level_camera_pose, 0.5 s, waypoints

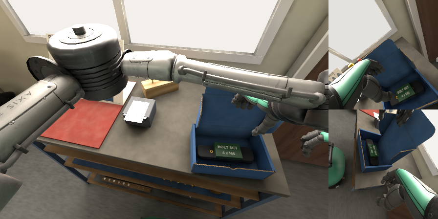R 434 405 172, 10 98 -14, -64 18 75, 42, tips 15 18 124, 21 75 126, 4 75 125, -12 76 122, -28 77 109. L 226 303 241, 1 99 11, -9 11 -99, 64, tips 15 -7 124, 21 -86 126, 4 -86 126, -13 -87 122, -28 -89 109. Base. Head 8 41. Camera 1302, -1 74 67, 100 2 0
R608601293510598486436518575042t500500500i500500500m500500500r500500500l500500500 L556576310501599511491511401064t500500500i500500500m500500500r500500500l500500500 B500500500 E500500

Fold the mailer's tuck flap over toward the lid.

R608601293511598486436518575042 L557553320501598520491520402065l500499499 E500499
